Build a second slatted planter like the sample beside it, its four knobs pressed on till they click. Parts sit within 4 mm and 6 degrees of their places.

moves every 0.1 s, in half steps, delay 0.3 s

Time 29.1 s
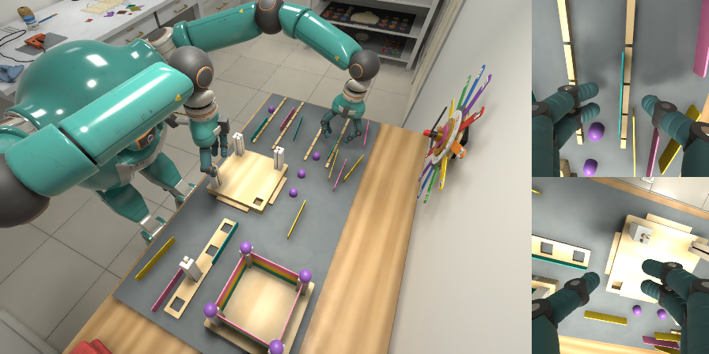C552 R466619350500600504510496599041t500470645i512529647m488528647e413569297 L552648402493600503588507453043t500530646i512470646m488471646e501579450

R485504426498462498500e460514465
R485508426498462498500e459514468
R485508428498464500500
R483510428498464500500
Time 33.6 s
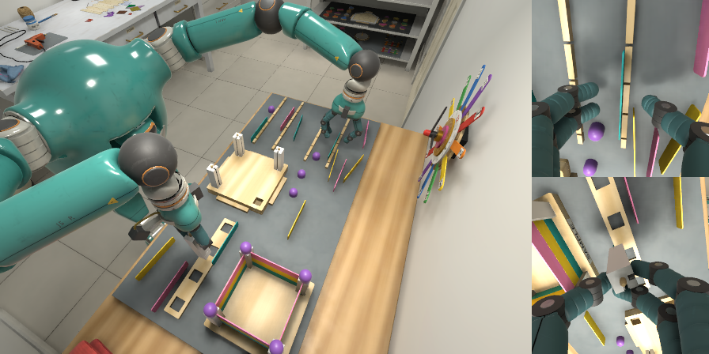C552 R461625310504600502430502571005t500486644i512517647m488499643e391580278 L552648402493600503588507453043t500530646i512470646m488471646e501579450

R557504586504500491500i500479491m500499500e560498543
R558510586504500491500e559498547
R553518579505500493500
R545526568505500493500t500516493i500478490
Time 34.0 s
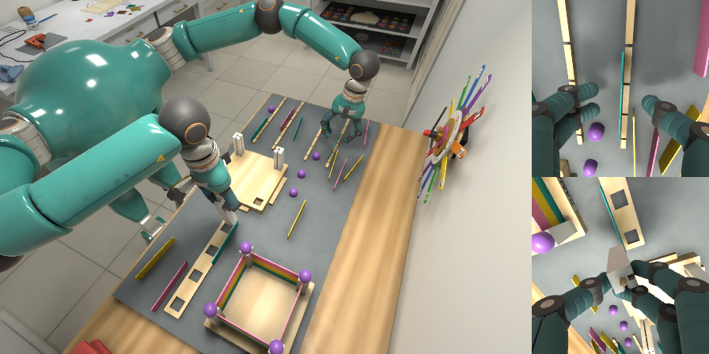C552 R475624329510599506430503571005t500486644i512517647m488499643e405579286 L552648402493600503588507453043t500530646i512470646m488471646e501579450

R532530545t500515494i500479491m500500501
R515530523501500496500
R506518507502500498500
R500506502
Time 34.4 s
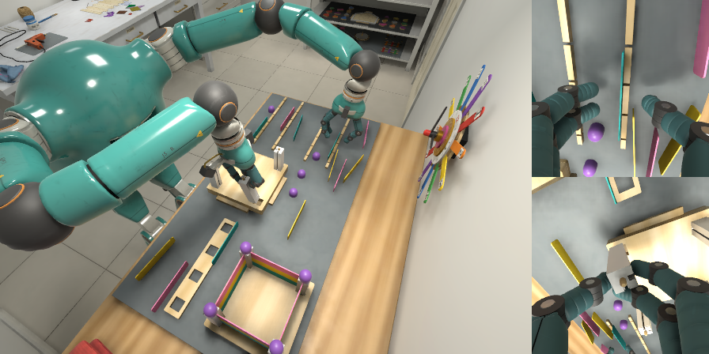C552 R486628345515599508430505571005t500486644i512517647m488499643e417580295 L552648402493600503588507453043t500530646i512470647m488471646e501579450

hold
hold
R500506498502500498500 L500502500500498500500t500496500i500504500m500504500
R497514496503502495500 Lt500495500i500505500m500505500
R497514496504502497500i500478490 L500502500t500495500i500505500
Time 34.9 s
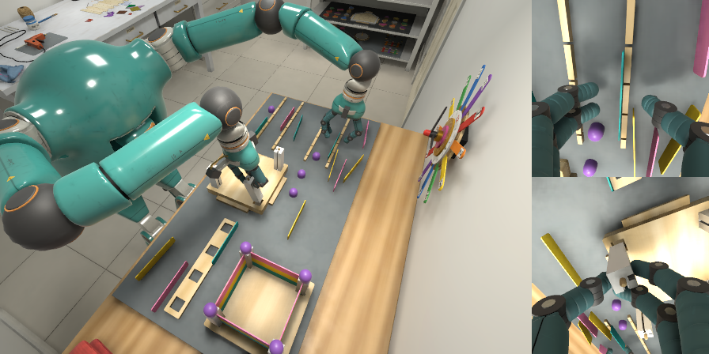C552 R487631347516598509430505571005t500486644i512517647m488499644e419583296 L552648402493600503588507453043t500530646i512470646m488471646e501579450

R500510498 Lt500495500i500505500m500505500
R496506499 L500502500t500495500i500505500m500505500
R494504499 L500504500t500495500i500505500m500505500
R502504500498500509500 L500510500t500495500i500505500m500505500
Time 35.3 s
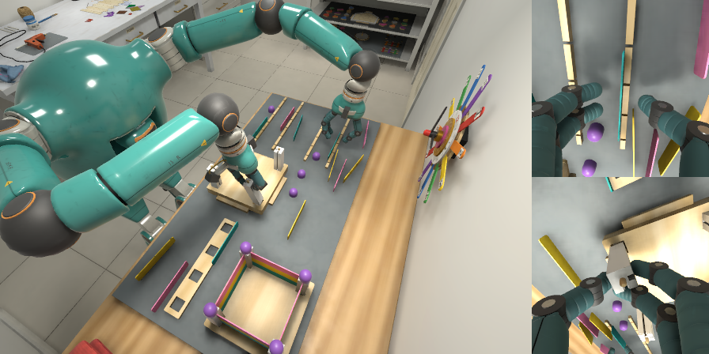C552 R487633346518598510431505572005t500486644i512517647m488499644e418584295 L552648402493600503588507454034t500526646i512475646m488475646e501579450

R511508504495500517500 L500518500t500495500i500505500m500505500
R520514508492500522500t500516493i500477489 L498526502t500495500i500505500m500505500
R524520507491500524500t500518491i500475488m500498499 L498526502t500495500i500505500m500505500
R520520506492500520500t500520490i500473487m500496498 L500520500t500495500i500505500m500505500
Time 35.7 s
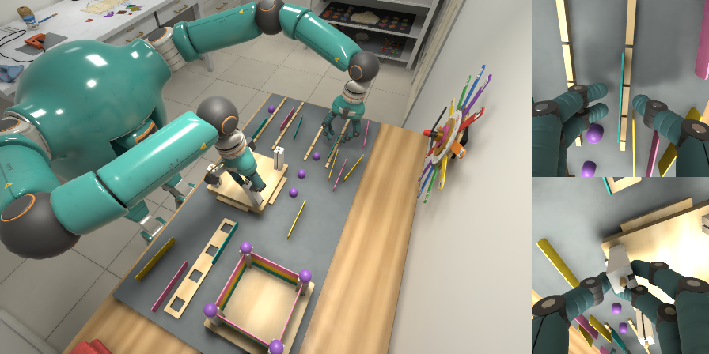C552 R486634346516598510431504572005t500486644i512517647m488499644e418585295 L552649402493600503588507454023t500520646i512480646m488481646e501580450

R511514506495500513500t500515493i500477489m500501500 L500514500t500495500i500505500m500505500
R505508503t500514494 Lt500501500i500505500m500505500
Lt500501500i500505500m500505500
Li500505500m500505500
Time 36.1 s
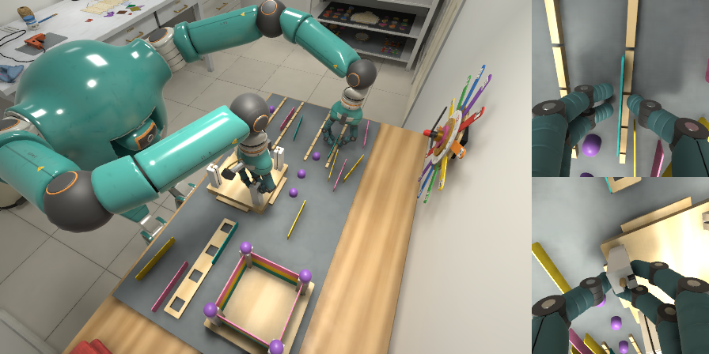C552 R490638347499600505431496572005t500486644i512517647m488499644e427586305 L552655402493600503588508454012t500514645i512486647m488486647e501582451

L498504500i500505500m500505500
Li500501500m500501500
Lt500495498i500503498m500503498
hold
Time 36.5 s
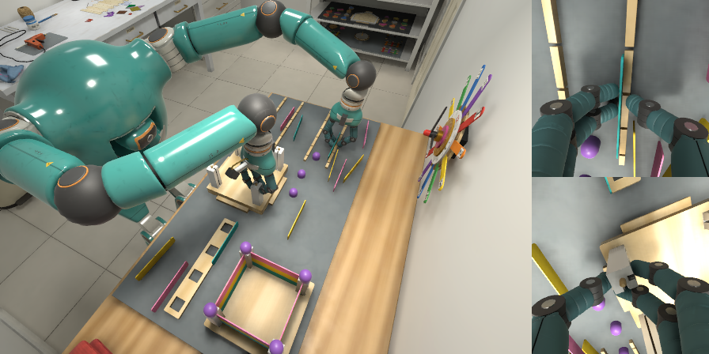C552 R491639347497600504431495572005t500486644i512517646m488500644e429586307 L552655402494600503588507454006t500514645i512491647m488492647e501582451

hold
hold
Rt500511496i500482493m500501501 L498488500
Rt500504499i500494498 L498472500
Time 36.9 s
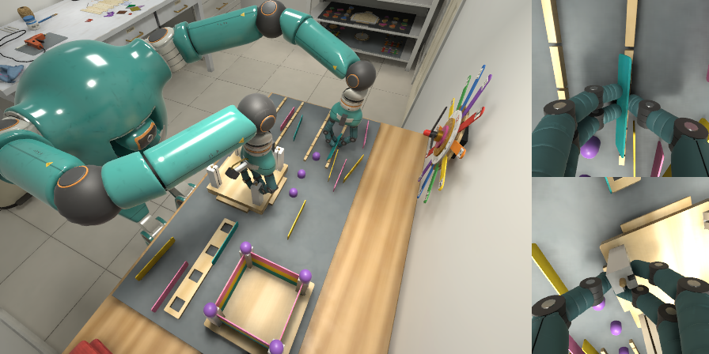C552 R491639347497600504431495572005t500486644i512517646m488500644e429586307 L552655402494600503588507454002t500513645i512494646m488495646e501582451

Rt500499500i500501500m500501500 L498454500500506500500
Rt500498500i500502500m500502500 L498444500500512500500t500497499i500503499m500503499
R500500498t500497500i500503500m500504500 L489440496500524500500t500496499
R500496498t500496500i500503500m500505500 L478442492500534500500t500495498i500504498m500504498
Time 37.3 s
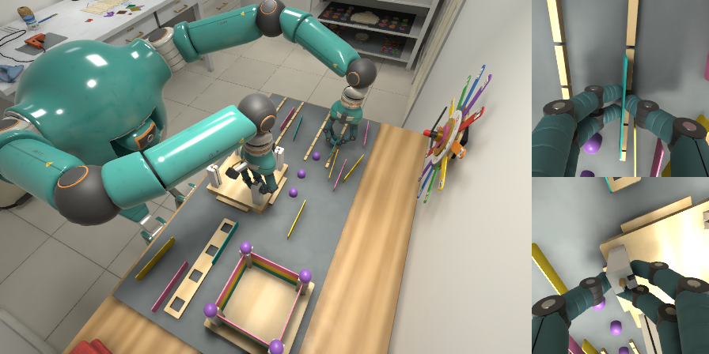C552 R491639348497600504431495572006t500485645i512517647m488500645e429586307 L551652402493600503588507454000t500511644i512494645m488495645e501581451

R500482500t500487500i500512499m500523501e499484504 L467448486500538500500t500494498i500505498m500505498e489466506
R500462500500498500500i500511500m500524502e497474507 L460454486500538500500t500493498m500506498
R494438491500496500500i500506500m500521502e492468502 L454460485500538500500t500493497i500506498
R485426477500490502500t500496500e484464493 L452464483500538500500t500492496i500507497m500507497
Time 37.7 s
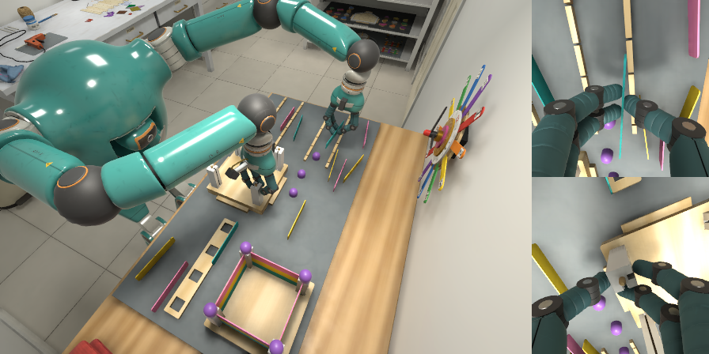C552 R491638347497600504431495572013t500482645i512521647m488503645e428586307 L549640401494600504579507440000t500511644i512495645m488495645e500576452

R469436449500484502500 L449468480500538500500t500491496i500508497m500508497
R452456426500480502500 L447472478500538502500t500490496i500508497m500509496
R443474412500478502500 L447476478500538502500i500509496
R440488408500478502500m500501500e437500431 L445478479500538500500t500488495i500510496m500510496
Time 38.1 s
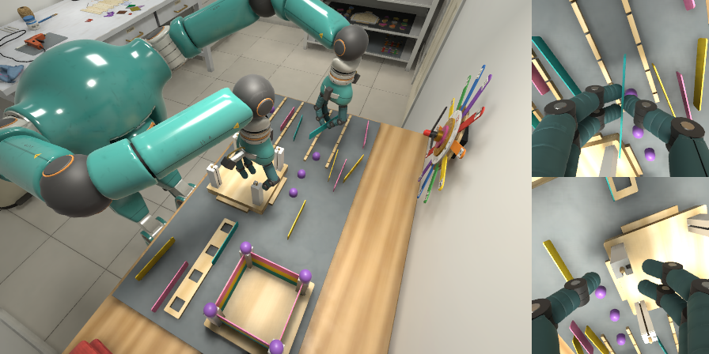C552 R489626345497600504428495569040t500471645i512529647m488527647e427579307 L539631398496600506559507420000t500510644i512495645m488495646e497569455

R441504410500478502500e436504436 L445480479500538500500
R444522418500478502500e435514440 L445484479500538500500
R461558441500484502500e454528454 L443486479500538500500t500487494i500510495m500511495
R481588469500490502500 L443488479500538500500
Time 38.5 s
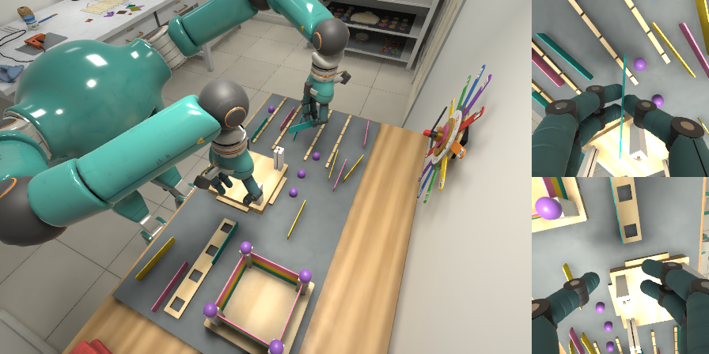C552 R477620327495600504418494557041t500470645i512529647m488528647e415577294 L527626394498600507534508406000t500510644i512496645m488496646e495566457

R496600491 L445490479500538502500
R500594498 L443492479500538502500
R500574500 L440498478500538500500
R502554498 L442502477500538500500
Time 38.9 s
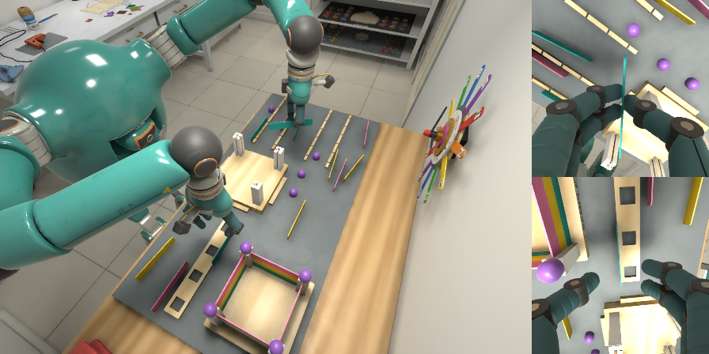C552 R468631315494600503412493546042t500470645i512529647m488529647e404583284 L515622389500600508506508400000t500510644i512496646m488496646e494563457

R502524500 L445508479500538502500e497492486
L447516480498538502500e497494486
Rt500499501e502496502 L462526485498530500500
L480530492500520500500
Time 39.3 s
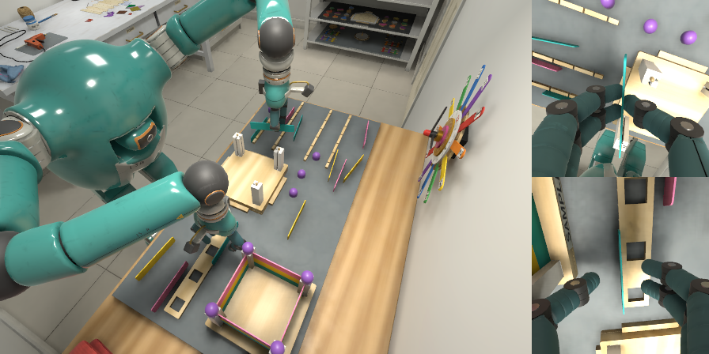C552 R468647314494600503411493546041t500470645i512529647m488529647e404591282 L502622385502600508477508403000t500510644i512496646m488496646e493561455

L493518497500510500500
R500500500 L498506498
hold
hold
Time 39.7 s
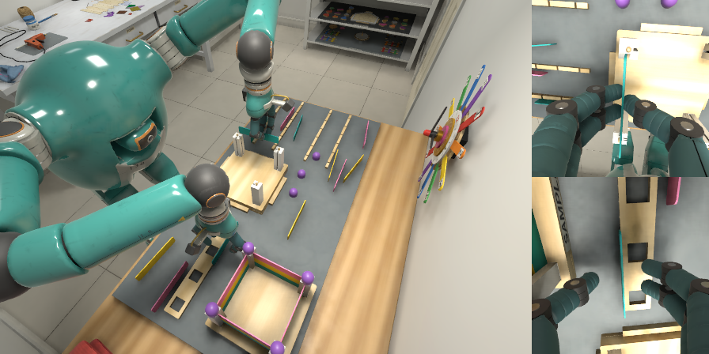C552 R468648315494600503411493546042t500469646i512529647m488529647e404591282 L494627382504600507456508411000t500510644i512496646m488496646e493562453

R498502500t500505500i500496500m500496500 L503508504498500502500
R496502503t500506500i500495500m500495500 L501516506496502503500
Rt500506500i500495500m500495500 L501518504
R498502500t500506500i500495500m500495500 L500514500
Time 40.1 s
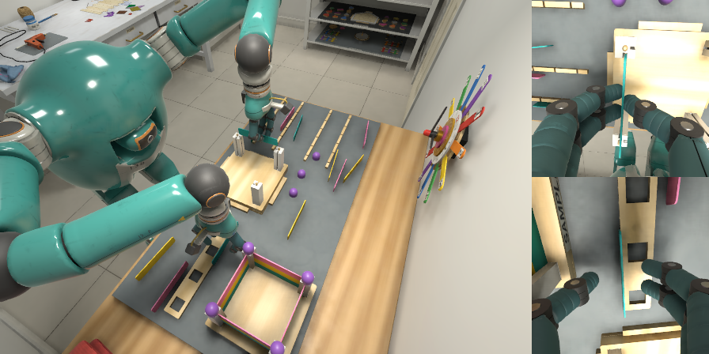C552 R468648315494600503412493546042t500469646i512529647m488529647e404591282 L493627382504600507454508411000t500510644i512496646m488496646e493562453

Rt500506500i500495500m500495500 L500514500
R500504500t500506500i500495500m500495500 L500518500
R500510500t500506500i500495500m500495500 L500530500
R498516500t500506500i500495500m500495500 L500542500
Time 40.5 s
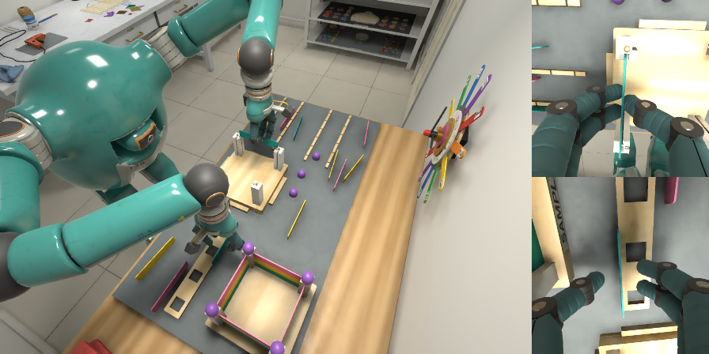C552 R468648315494600503412493546031t500476646i512524647m488524647e404591282 L493631382503600505453506412000t500510644i512496646m488496646e494564454

R498522500t500506500i500495500m500495500 L500548500e507510494
R498522502t500506500i500495500m500495500 L500548498
R500518502t500506500i500495500m500495500 L500548498
R500514500t500506500i500495500m500495500 L500548502
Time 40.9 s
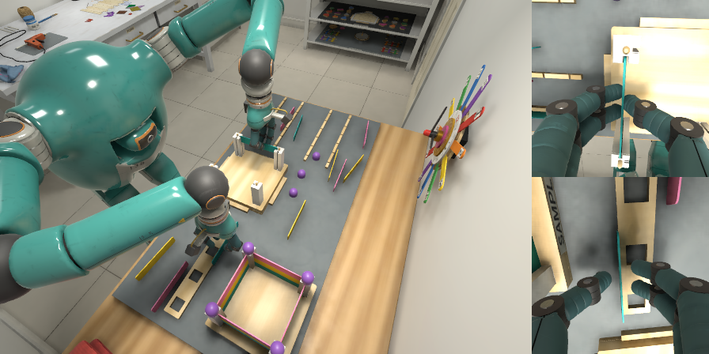C552 R468651315493600503412493546018t500483646i512518647m488518647e404593282 L493637382503600505453506412000t500510644i512496646m488496646e496566454

R500506500t500506500i500495500m500495500 L500534500
Ri500494500m500495500 L500518500
Rt500502500i500494500m500495500 L500508500
Rt500503498i500499499m500499499
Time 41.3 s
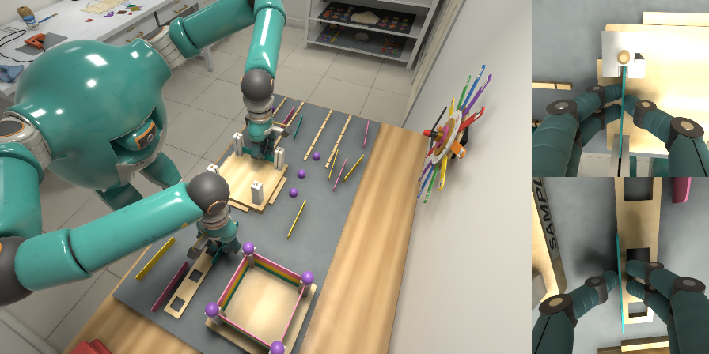C552 R467655315493600503412493546005t500490646i512512647m488512647e404594281 L493648382503600505453506412000t500510644i512496645m488496646e497570452

Rt500509495i500495497m500495497
Rt500515492i500492495m500491495
Rt500518491i500488495m500488495
hold
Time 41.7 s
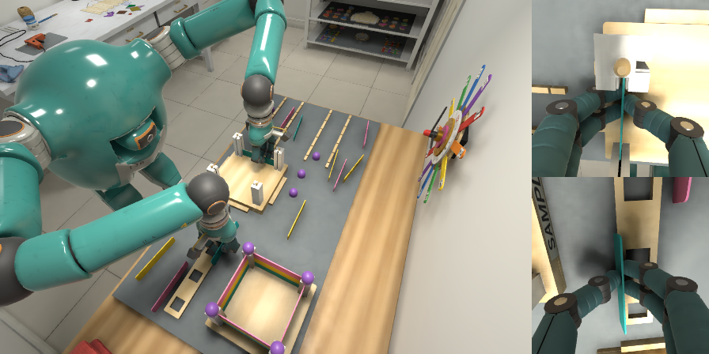C552 R467655315493600503412493546000t500492647i512509647m488509647e404594281 L493650382503600505453506412000t500510644i512496646m488496646e498571452

Rt500516492i500489495
hold
R500498500 Lt500490496i500508497m500508496
R500484500 Lt500497499i500503499m500503499
R500468500 Lt500501500i500499500m500499500
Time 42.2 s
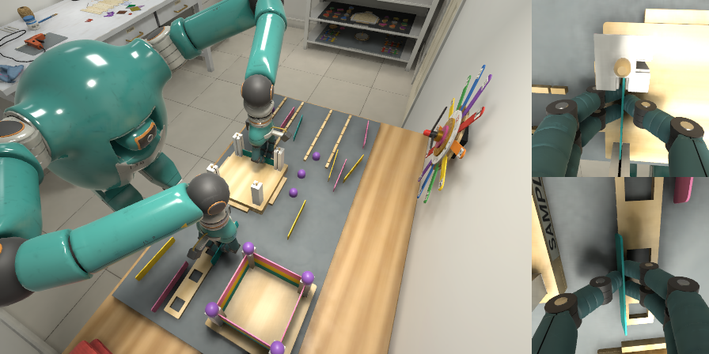C552 R467655315494600503412493546000t500494645i512508646m488508646e404594281 L493650382503600505453506412000t500510644i512496646m488496646e498571452

R500446500 L500500500t500502500i500498500m500498500
R500430500 Lt500503500i500497500m500497500
R500410500e500452510 Lt500504500i500496500m500496500
R498400500 L500496500t500510500i500489500m500488500
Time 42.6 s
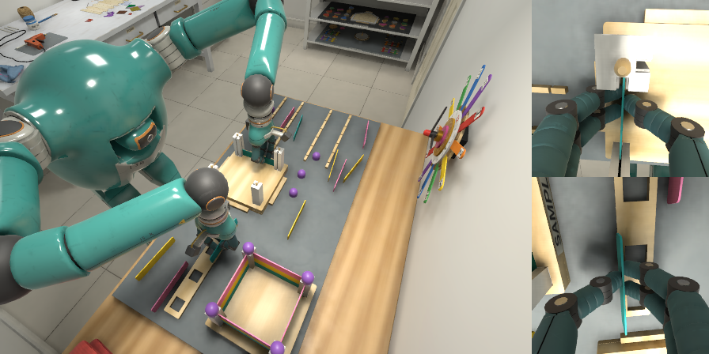C552 R467650315493600503411493546000t500495645i512508646m488508646e404593282 L493650382503600505453506412000t500511645i512495646m488495646e498571452

R498404500500502502500 L500480500t500507500i500489500m500488500
R500422502500506502500 L500460500t500504500
R502446508500520500500 L500436500i500495501e488470511
R502462518500532500500 L500416500500498502500t500500501e484464511
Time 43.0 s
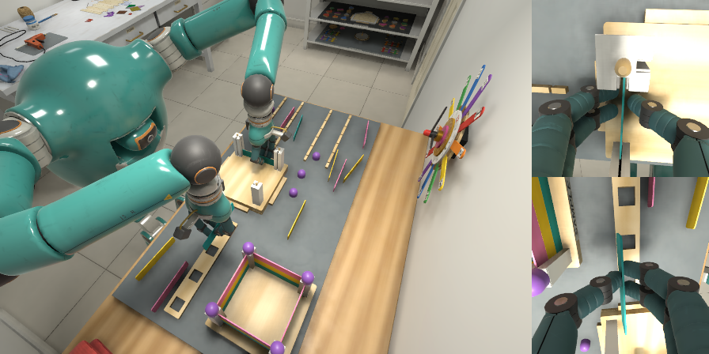C552 R467630315494600503412493546000t500495645i512508646m488508646e404584283 L493649382503600505453506412013t500518645i512488646m488488646e498571452

R502476528500538500500 L500418502500492502500e484468509
R501484535500538500500 L503436505500486500500
R501490536500538500500 L511456516500476500500
R502494538500538500500 L520472529502466500500
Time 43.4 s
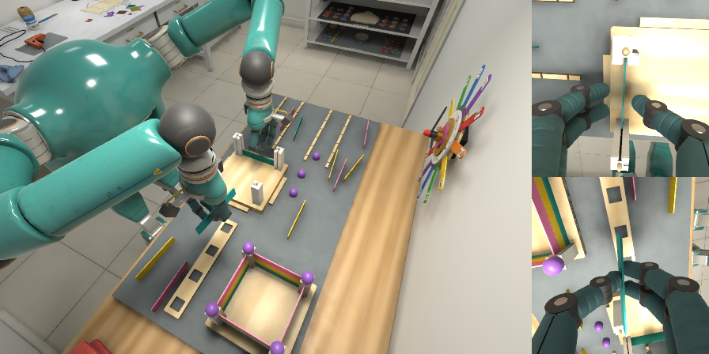C552 R468619318494600505421492561000t500495645i512508646m488508646e404578286 L493634382502600505455505411022t500520645i512481647m488481646e495565454

R504496540500540500500e509486513 L526488538502462500500
R504498540500540500500e509486513 L528498539500462500500
R502500540500538500500e509486513 L528504539500462500500
R502504540500538500500 L528508539502460500500
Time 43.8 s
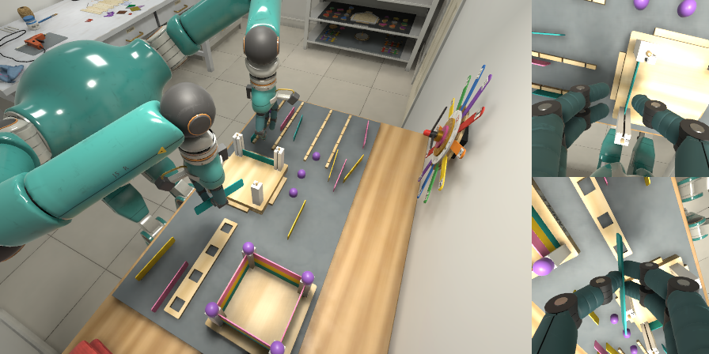C552 R468617326496600506441492581000t500495645i512508646m488508646e406576288 L496626387501600506473506404022t500520646i512481647m488481646e493562458

R502504538502538500500 L528510537502460500500
R502504538502538500500 L528512537500462500500
R502506540500540500500 L526514539500462500500
R502508540500540500500 L526514539502462500500
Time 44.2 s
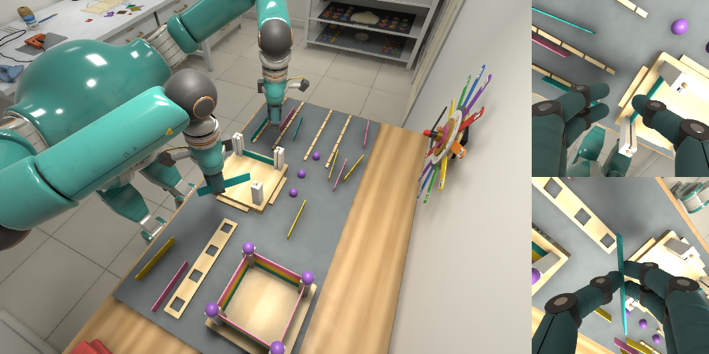C552 R469617335498600507467493594000t500495645i512508646m488508646e409573291 L503627395499600506502506400022t500520646i512481647m488481646e493563465

R502508538500538500500 L526516538502462500500
R503510536500538500500e509488516 L526516536502462500500e493506526
R504512538502538500500 L526518536500462500500e493508526
R502514538502538500500 L526518536500462500500e493508526
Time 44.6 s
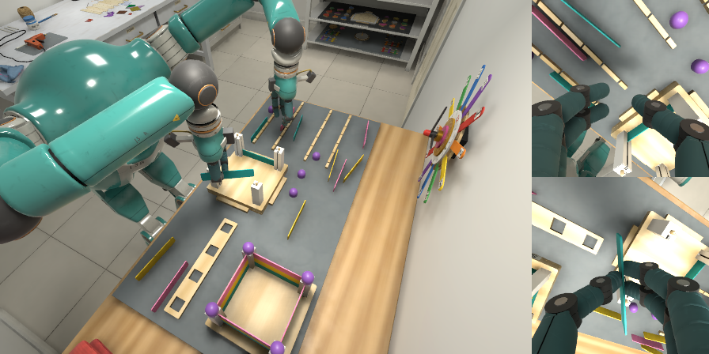C552 R470619343500600507496493600000t500495645i512508646m488508646e411572294 L509629403498600506531506405022t500520646i512481647m488481646e492566472

R501516535500540500500 L526520538502462500500
R503520532500538500500 L526520536502462500500
R501524524500532500500 L524522536500460500500
R501526514500524500500 L523524534500460500500
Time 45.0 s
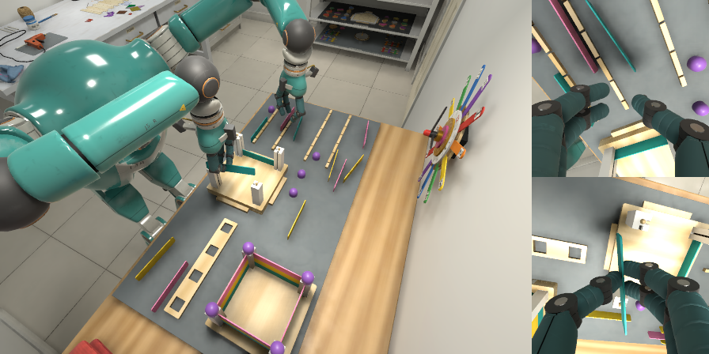C552 R471621352502600508524492597000t500495645i512508646m488508646e414569297 L515633411496600505557507418022t500520646i512481647m488481646e491568478

R499518506500514500500 L525524534500462500500
L525526532500462500500
R500500500 L521530530502462500500
L518534527502464500500
